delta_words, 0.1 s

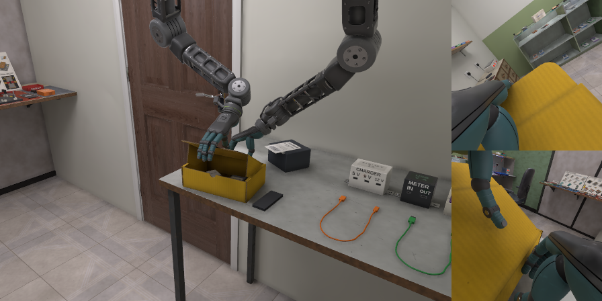R 45 490 1105, -18 93 -33, -95 -7 32, 30, tips 15 24 124, 20 69 125, 5 69 125, -13 70 122. L -33 414 980, -8 99 -14, 46 16 87, 96, tips 15 36 107, 21 -132 105, 4 -130 108, -13 -131 104. Base. Camera 539, 0 37 93, 100 0 0

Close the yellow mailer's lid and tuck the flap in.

R near 1 tipaway 0 open 1t500499500i500501500r500500500 L right 3 down 18 away 6 tipaway 10 tipright 6t501501499i500505504m500500501r500500500 B500500500
